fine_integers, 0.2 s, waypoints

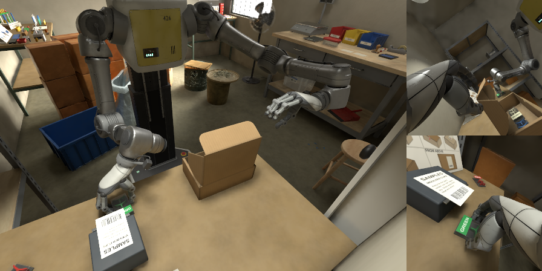R 573 -354 19, 21 1 -98, 5 -100 0, 47, tips 13 17 134, 25 80 135, 6 81 135, -11 81 132. L 676 171 253, -13 -73 -67, 12 66 -74, 55, tips 13 -15 134, 25 -87 135, 6 -86 135, -12 -88 131. Base. Camera 1011 -331 618, -65 43 -63, 53 85 3
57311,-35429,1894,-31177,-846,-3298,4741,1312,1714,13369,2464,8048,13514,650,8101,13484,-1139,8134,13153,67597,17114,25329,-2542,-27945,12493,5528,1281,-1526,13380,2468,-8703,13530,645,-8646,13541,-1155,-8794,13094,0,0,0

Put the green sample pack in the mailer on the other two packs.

57233,-35387,3072,-31163,-846,-3486,3275,1395,3216,13183,2401,7253,13418,639,7629,13384,-1140,7832,13050,67610,17118,25322,-2541,-27949,12482,5539,1261,-1508,13379,2467,-8708,13527,646,-8643,13545,-1155,-8806,13091,-4,2,4
